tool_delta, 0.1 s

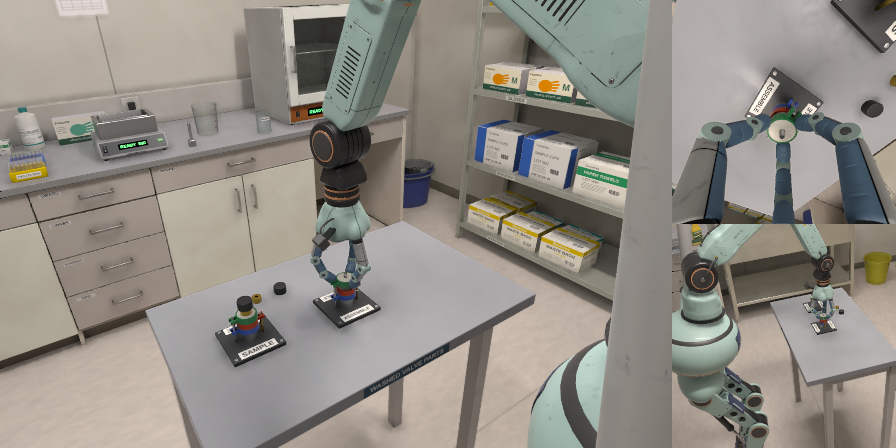R 0 454 687, 0 100 -1, -60 1 80, 30, tips 0 -26 146, 20 11 145, -19 10 145. Base. Camera 524, -2 45 89, 100 3 0

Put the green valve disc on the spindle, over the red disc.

R500499507500500500485t500514494i492489495m507492496 B500500500
